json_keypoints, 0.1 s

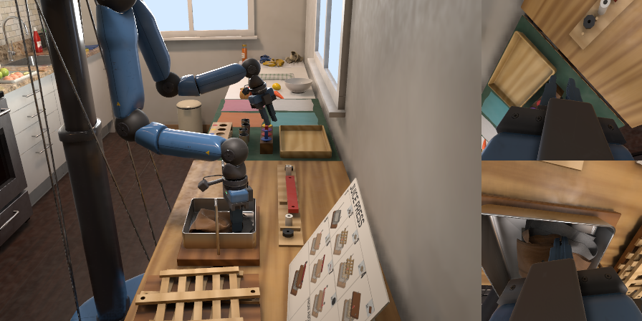R 350 -387 56, -1 -7 -100, 14 -99 7, 3. L 568 193 171, 33 -6 -94, -89 -35 -29, 23. Base. Camera 232 -1426 709, 12 91 -40, 99 -14 -3
{"right": {"points": [351.1, -379.1, 175.5, 348.2, -376.1, 55.0, 351.3, -398.5, 56.5]}, "left": {"points": [527.5, 200.4, 284.2, 548.6, 185.7, 165.1, 586.7, 200.9, 177.7]}, "base": [0.0, 0.0, 0.000]}

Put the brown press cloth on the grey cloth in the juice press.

{"right": {"points": [350.8, -377.8, 178.2, 347.8, -377.8, 57.8, 350.5, -397.6, 59.4]}, "left": {"points": [527.5, 200.3, 284.5, 548.6, 185.7, 165.3, 586.7, 200.9, 177.9]}, "base": [-0.1, 0.1, 0.000]}
